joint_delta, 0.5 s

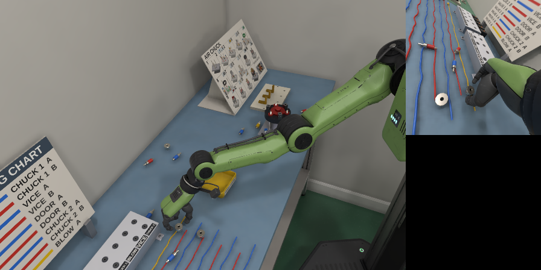R joints 57 -15 31 -52 -13, 726 36 35, 0 0 -100, 92 39 0, 23, tips 15 20 124, 15 73 125, 6 43 74, -10 41 66. Torso joints 727. Base. Camera 613 637 898, 2 -76 -65, -100 4 -7

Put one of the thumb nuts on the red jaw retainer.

R506501467529502499t500502500i500499500m500500500r500500499 B500500500
